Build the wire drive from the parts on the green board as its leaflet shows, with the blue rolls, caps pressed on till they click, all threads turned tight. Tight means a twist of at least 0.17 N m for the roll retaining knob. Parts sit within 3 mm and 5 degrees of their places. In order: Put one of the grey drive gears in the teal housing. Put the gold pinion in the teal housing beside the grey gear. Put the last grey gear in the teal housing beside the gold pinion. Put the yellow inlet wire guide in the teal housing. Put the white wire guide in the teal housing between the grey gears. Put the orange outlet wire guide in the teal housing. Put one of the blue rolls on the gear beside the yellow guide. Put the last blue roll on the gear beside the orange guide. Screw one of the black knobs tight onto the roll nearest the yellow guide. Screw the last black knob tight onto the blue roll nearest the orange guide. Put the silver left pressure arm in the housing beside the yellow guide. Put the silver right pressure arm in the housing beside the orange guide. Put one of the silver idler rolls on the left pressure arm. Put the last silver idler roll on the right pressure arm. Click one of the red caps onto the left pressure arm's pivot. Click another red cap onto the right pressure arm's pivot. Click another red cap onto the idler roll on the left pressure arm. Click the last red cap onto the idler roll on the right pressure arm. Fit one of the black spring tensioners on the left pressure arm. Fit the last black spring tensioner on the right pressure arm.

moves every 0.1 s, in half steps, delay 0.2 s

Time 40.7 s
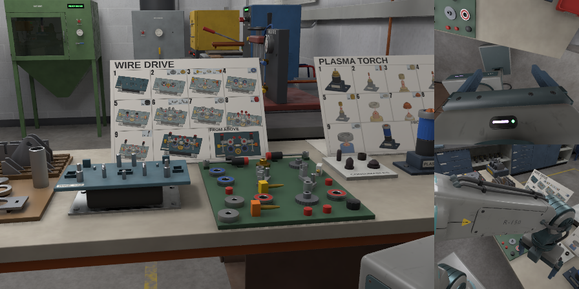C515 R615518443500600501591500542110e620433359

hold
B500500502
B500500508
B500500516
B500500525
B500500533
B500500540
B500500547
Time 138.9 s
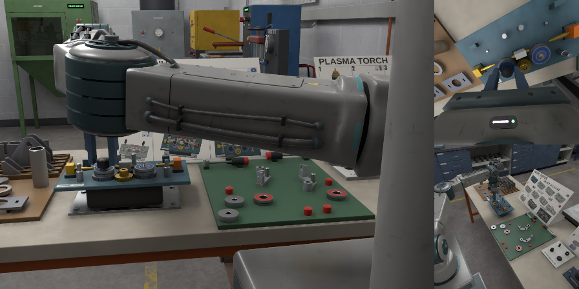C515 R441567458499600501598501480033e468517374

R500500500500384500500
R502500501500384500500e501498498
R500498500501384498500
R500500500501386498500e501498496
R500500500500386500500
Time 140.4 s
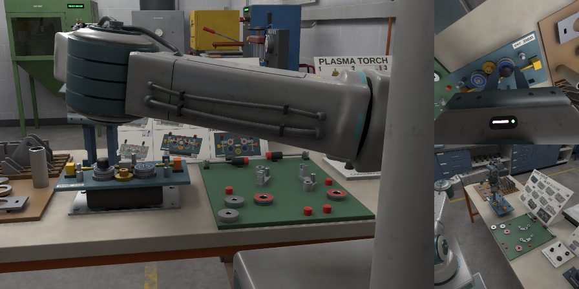C515 R441566458499600501402499518033e469513375

R500500500500480500500
R500500500500480500500
R504500501500482500500
R509502504500484500500e513436509
R504502501500482500500e531386514
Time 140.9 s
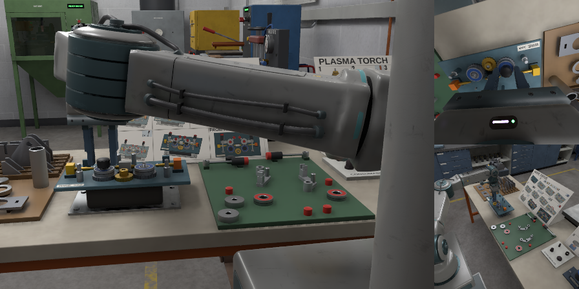C515 R441567458499600500400499499033e469513375

R497496497500478500500e539386521
R497496497501478498500e539412526
R498500499501478498500e544424532
R500500500500472500500e556422549
R503498499500462500500e568424563
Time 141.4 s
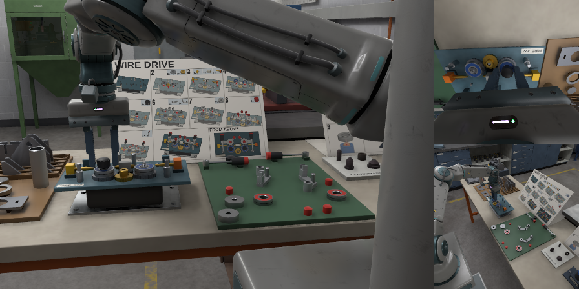C515 R441567458500600500402500480033e476491379

R501498498500458500500e572436568
R499498497500456500500e569454571
R498500499500456500500e567468571
R498500499500458500500e561484569
R499500497500462500482e557494563
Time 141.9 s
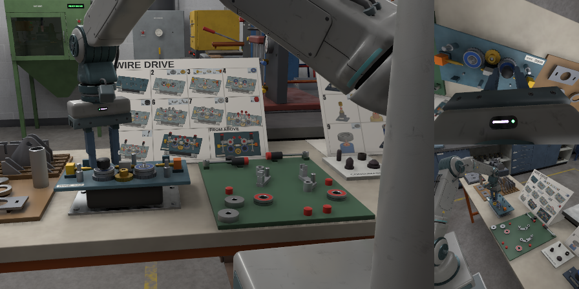C515 R441567458500600501415501447033e493474395

R499498497499474502500e541498544
R500498500
hold
R500498500500500500500
hold
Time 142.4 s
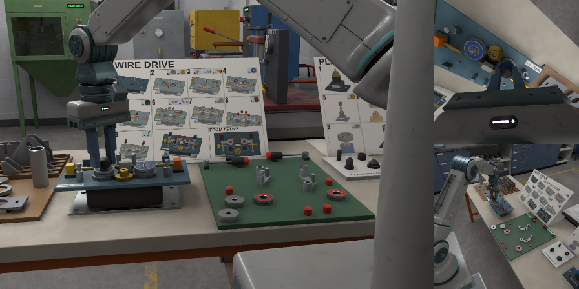C515 R441567458500600501429501429024e504472408

hold
R500498500500530500500e506500507
R500498500500564500500
R500498500499592502500
R500498500499606502500
R500498500500614500500
R500498500500616500500
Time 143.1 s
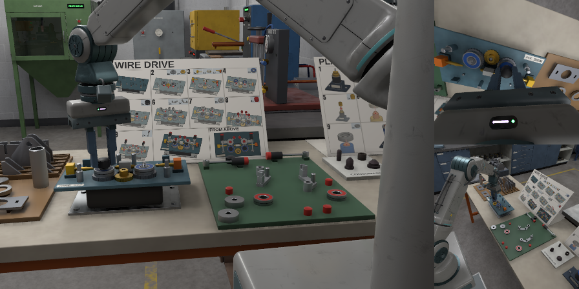C515 R441567458500600501407500462024e504472407

R500498500502616501500
R500498500502616501500e478500472
R500498500501616503500
R500498500501616503500
R500498500499616502500
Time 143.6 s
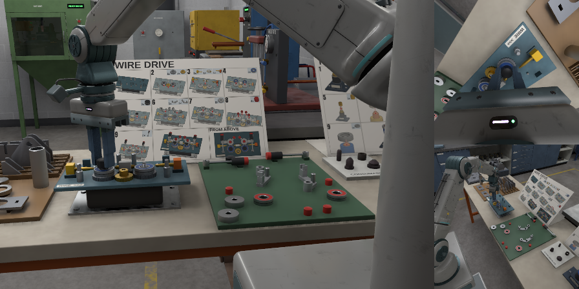C515 R441567458500600501421499562024e499472402

R502498501500616500500e476508474
R502498501502616501500
R500498500500616500500
R500498500500616500500
R500498500500616500500
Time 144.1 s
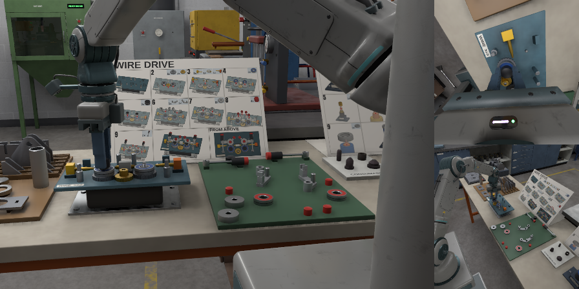C515 R441567458499600501515499599024e493474395

R500498500500616500500e478514474
R500498500502616501500
R500498500500616500500
R500498500499616502500
R500498500502616501500
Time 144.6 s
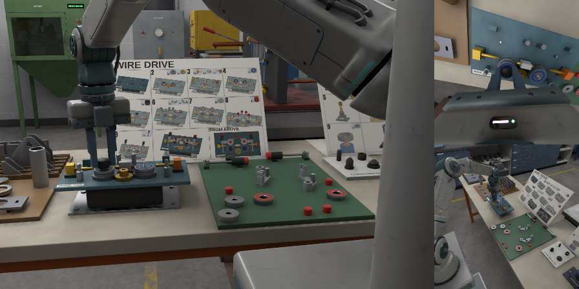C515 R441567458500600501594500535024e488477390

R500498500502616501500e479518477
R500498500501616503500
R500498500499616502500
R500498500501616503500e481520482
R500498500502616501500
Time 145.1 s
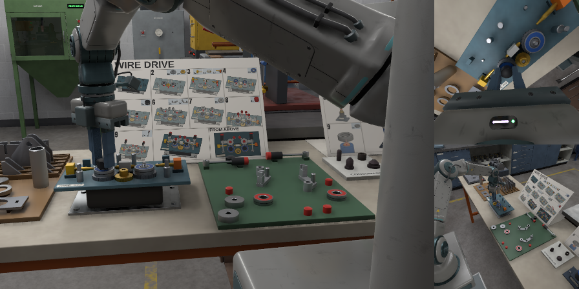C515 R441567458500600501576501435024e483482385

R500498500502616501500
R500498500502616501500
R500498500502616501500e482524485
R500498500502616501500e479532481
R500496500502616501500
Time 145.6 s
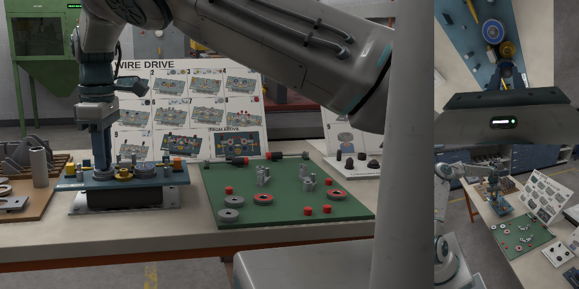C515 R441567458500600501481501402024e479487381

R501498503500610500500e482536485
R503498503500580500500e469570480
R506498507502544501500e460614476
R504496506502520501500e465652486
R499496502e480622497
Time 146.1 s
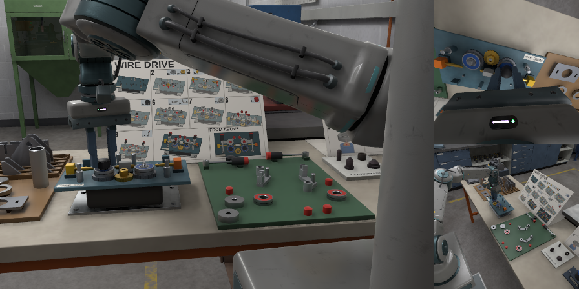C515 R441567458500600500409500459024e473498377

Re493560502
hold
R499496502
R499496502502498501510
R499496502502498501509
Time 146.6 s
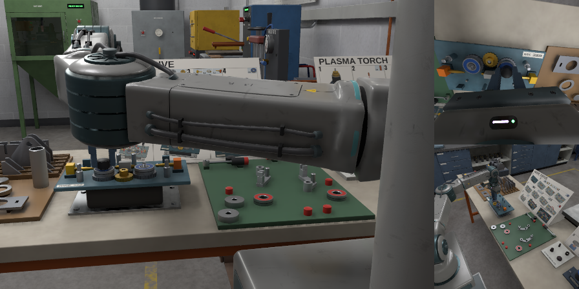C515 R441567458499600500405499468024e468521375

R502498501503498499500
R502500501501478498500
R502502501500448500500
R502500501500418500500e501500498
R503500499501398498500e499504502
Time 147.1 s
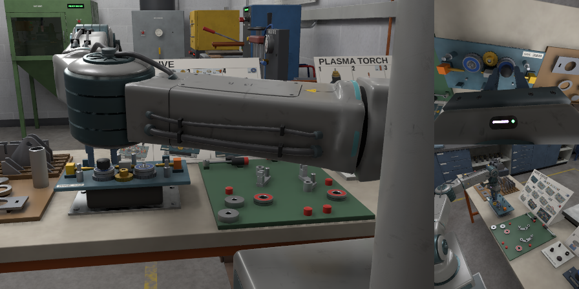C515 R441567458500600501407500462033e468520375

R500500500501386498500e501502498
R500500500500384500500e500502500
R502498501500384500500
R502500501500384500500e501498498
R500500500500384500500e501500498
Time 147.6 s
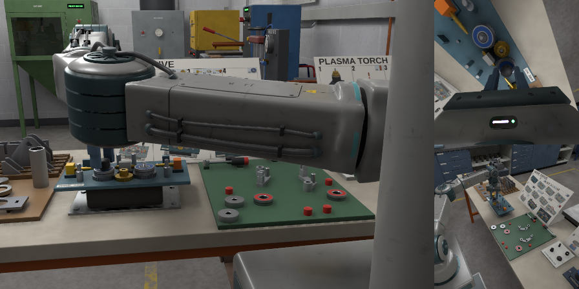C515 R441567458500600501473501404033e468520375

R500500500501384498500e500504500
R500498500501384498500
R500500500500386500500e501498498
R501500498500386500500e499502502
R502500501501384498500
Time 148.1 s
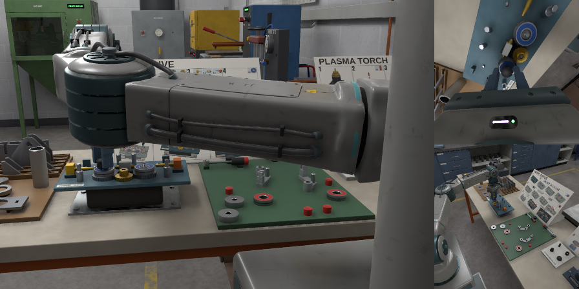C515 R441567458500600501571501429033e468520375

R500498500501384498500e500500500
R500498500500384500500
R500502500500384500500e500504500
R500500500501384498500
R502500501501384498500e501504498
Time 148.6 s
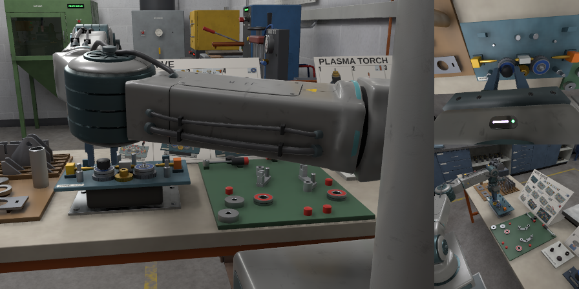C515 R441567458499600501596500526033e468519375

R501498498500384500500
R502500501500386500500e501504498
R500498500501384498500
R500500500501384498500e501504498
R500500500500384500500
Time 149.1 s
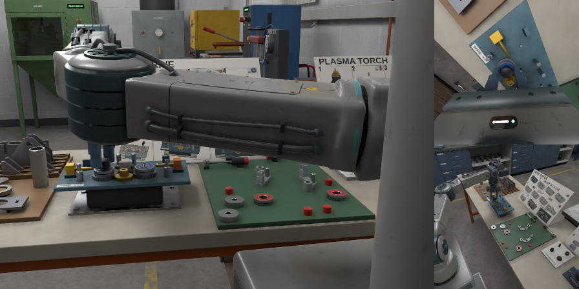C515 R441567458499600501524500597033e468520375

R502500501500384500500e501498496
R502498501502384501500e500500496
R500500500503386499500
R500500500501386498500e501502498
R500500500500414500500
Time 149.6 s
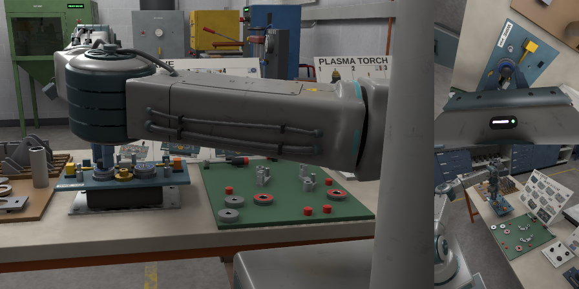C515 R441567458499600501435499576033e468520375

R500500500500456500500
R501498498500482500500
R500498500500490500500
R500500500500492500500
R500500500500490500500
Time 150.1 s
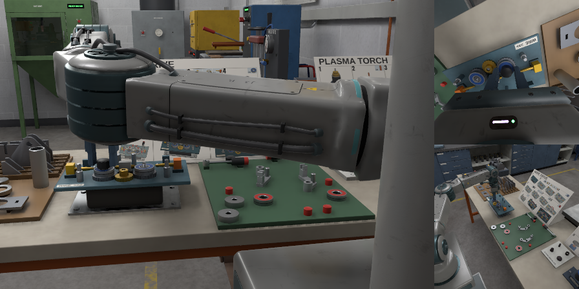C515 R441567458499600501401499514033e468519375

R500500500500490500500
R502500501500490500500
R502500501500490500500
R500498500500490500500
R500498500500490500500
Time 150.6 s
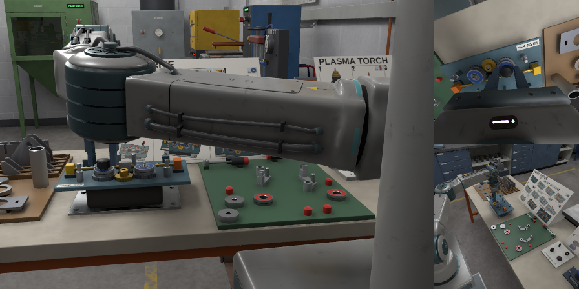C515 R441567458499600501400499504033e468519375

R500500500500490500500
R504502501500492500500
R520506514498500499500e508452512
R526512516497500497500e524386520
R506502500499490497500e543346523
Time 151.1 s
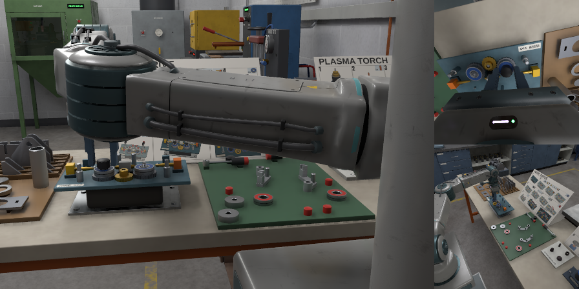C515 R441567458499600501400499496033e468518375

R492494488503482499500e542378514
R492490488504482501500e524438505
R495494496502486501500
R498500499500488500500
R500500500500490500500e509482510
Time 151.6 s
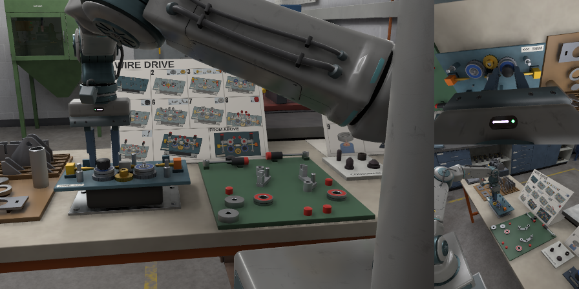C515 R441567458499600501401499486033e476491379

R501500498500490500500e518470515
R503500499500488500500e524462522
R503502499498476499500e546444543
R500500500500464500500e566432564
R499496502500458500500e572440570
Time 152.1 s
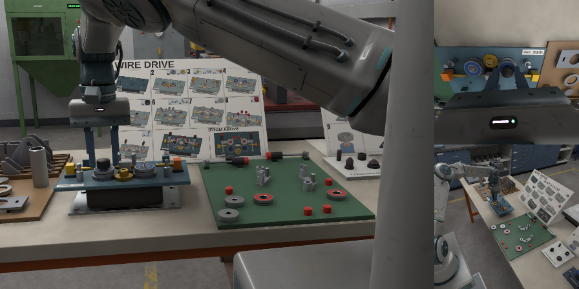C515 R441567458499600501403500477033e479486382

R498498499500458500500e569458571
R499500497500458500500e565470570
R499500497500460500500e562482567
R499498497500462500482e555494562
R498498499500474500500e539500543
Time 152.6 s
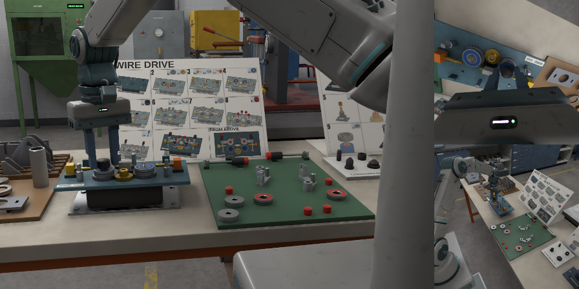C515 R441567458500600501415500447033e496473399

R500498500500488500500
hold
hold
hold
hold
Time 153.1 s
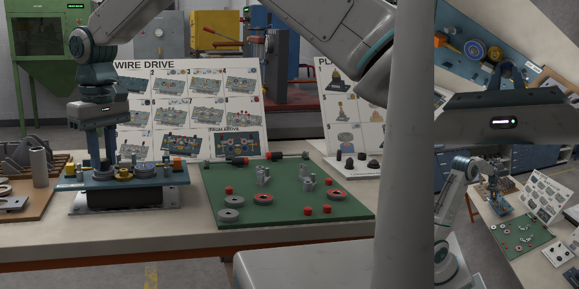C515 R441567458500600501430501429024e504472408

R500498500500504500500
R500498500499530502500e506500507
R500498500499562502500
R500498500499590502500
R500498500500606500500
R500498500500614500500
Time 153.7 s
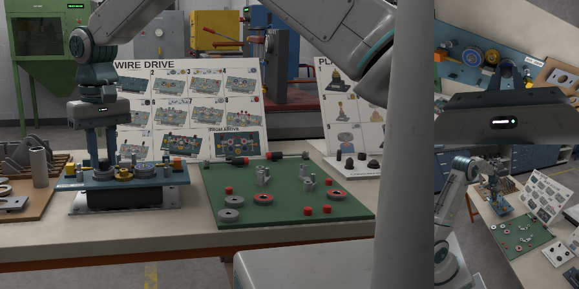C515 R441567458500600501416500446024e505472408

R500498500502616501500
R502498501502616501500
R502498501499616502500
R502498501499616502500e478504474
R502498501500616500500
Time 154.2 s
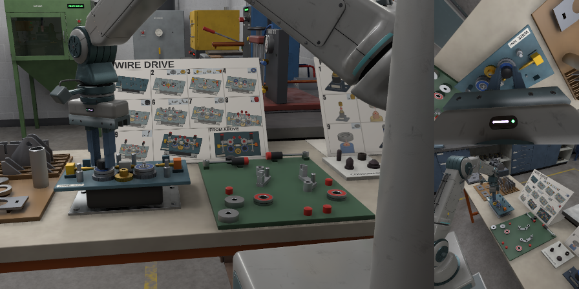C515 R441567458500600501410499543024e500472403

R502498501500616500500
R502498501500616500500
R502498501500616500500
R503498499500616500500
R503498499500616500500e474510473
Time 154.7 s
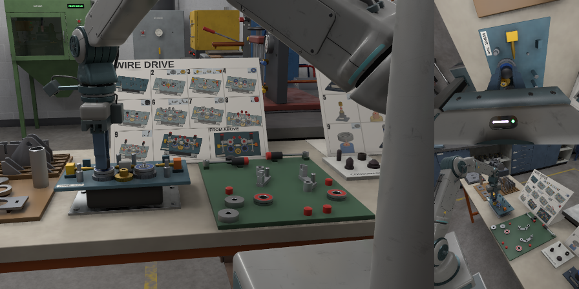C515 R440567458499600500504500600024e495473397

R503498499500616500500
R503498499500616500500
R503498499500616500500
R503498499500616500500
R503498499500616500500e478518479
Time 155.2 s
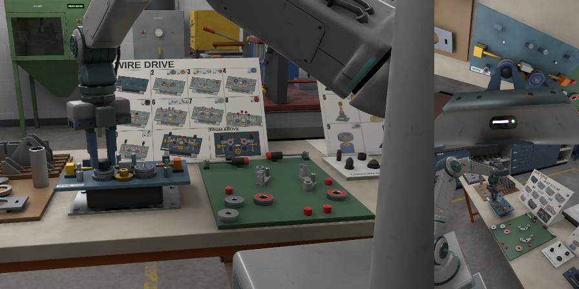C515 R441567458499600501589500545024e489476391

R501498498500616500500
R501498498499616502500
R501498498499616502500
R501498498499616502500e479520481
R500498500500616500500
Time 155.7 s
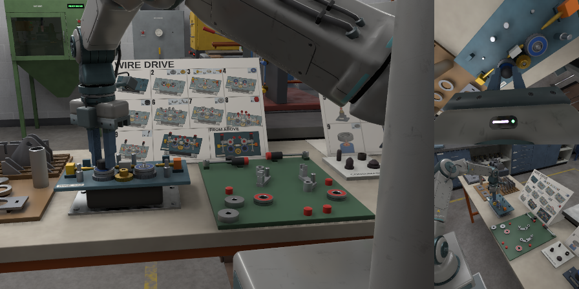C515 R441567458500600501583501444024e484480386

R500498500500616500500
R500498500502616501500
R500498500502616501500e485520483
R500498500501616503500e483524483
R499498502501616503500e481530482
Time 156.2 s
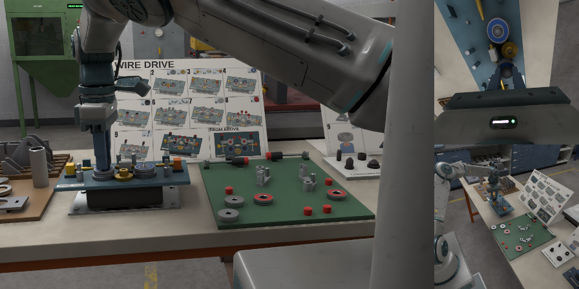C515 R441568458500600501502501400024e479485382

R499498502500616500500
R499498502500610500500e483532487
R503498503500578500500e472562478
R506498507500544500500e462606477
R502496505502522501500e463642479
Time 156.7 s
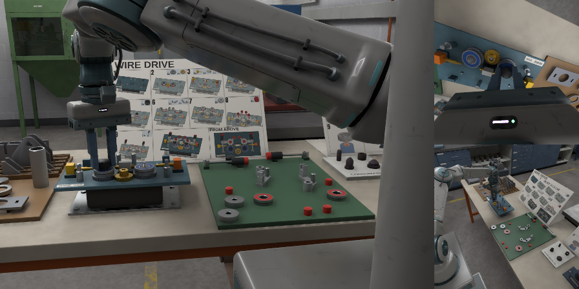C515 R441568458500600500411500455024e475493378

R499496502e478608491
Re493548497
R499496502503498499500
R499496502
R499496502503498499510
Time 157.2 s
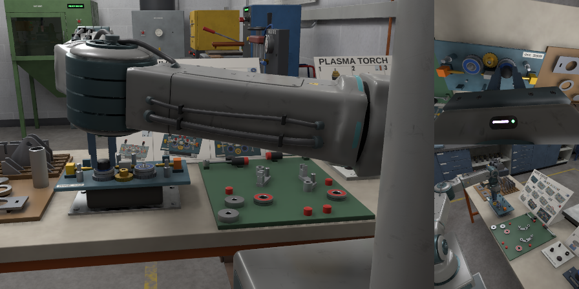C515 R441568458499600500405499468024e468517375

R499496502502498501509
R502498501500496500500
R502502501500472500500
R502502501501442498500e500500500
R500500500501414498500
